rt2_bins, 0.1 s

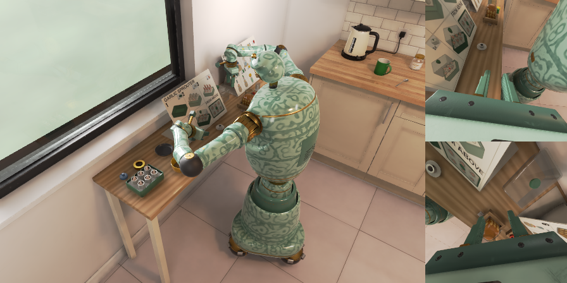R 532 -248 974, 0 1 -100, 89 -46 0, 50. L 348 216 960, 0 -81 -58, -100 0 -1, 26. Base. Camera -484 1146 1983, 48 -58 -66, -77 -64 0

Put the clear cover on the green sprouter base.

0 144 124 124 128 128 128 139 128 128 128 128 128 128 195 128 128 128
